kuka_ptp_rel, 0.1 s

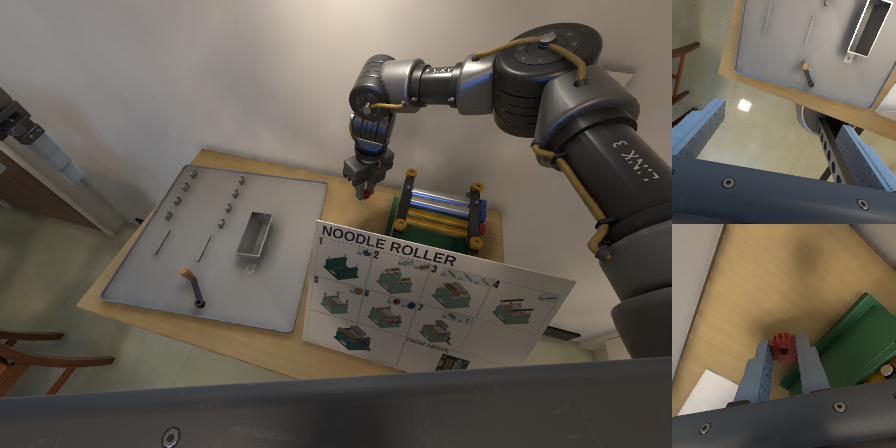R joints 92 7 -114 71 -69 10 125, 592 -104 117, 0 0 -100, 50 -87 0, 23. L joints 149 51 -134 118 -80 33 136, 422 399 395, 0 0 -100, -17 -98 0, 110. Torso joints 812. Base. Head -3 56. Camera 121 -3 676, 56 -3 -83, -5 -100 0

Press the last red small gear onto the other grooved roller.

R: PTP_REL {A1 0.95, A2 0.21, A3 0.52, A4 0.67, A5 -0.81, A6 0.44, A7 0.29}
R: GRIP(0.0)
L: PTP_REL {A1 0.02, A2 0.08, A3 -0.03, A4 0.02, A5 -0.02, A6 -0.03, A7 -0.05}
